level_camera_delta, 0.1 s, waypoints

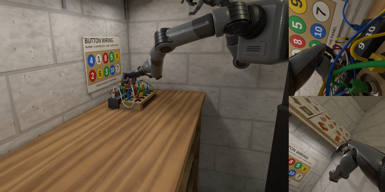R 253 -177 1301, -75 57 33, -53 -82 22, 43, tips 17 6 119, 27 87 120, 6 44 75, -13 40 67. L -131 288 1241, -44 80 -41, 87 26 -43, 0, tips 12 -37 107, 25 -56 111, 6 -45 64, -14 -43 57. Base. Camera 1226, -1 27 96, 100 2 0

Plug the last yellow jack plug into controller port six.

R499501501500500500501t500500500i500500499m500500500r500500500 L508506508507501491500t508487493i499514490m500500499r500500500 B500500500
